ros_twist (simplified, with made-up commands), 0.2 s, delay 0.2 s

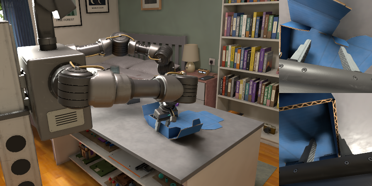R 549 15 629, -2 35 -94, -100 1 2, 48. L 643 101 708, 3 -1 -100, 99 12 3, 70. Base. Camera -112 -973 1209, 45 83 -31, 87 -49 -3

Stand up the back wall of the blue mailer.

right_twist: {linear: {x: 0.000, y: 0.000, z: 0.000}, angular: {x: 0.00, y: 0.00, z: 0.00}}
right_gripper: {position: 0.048}
left_twist: {linear: {x: 0.041, y: 0.006, z: -0.113}, angular: {x: -0.03, y: -0.05, z: 0.06}}
left_gripper: {position: 0.070}
cmd_vel: {linear: {x: 0.000, y: 0.000}, angular: {z: 0.00}}
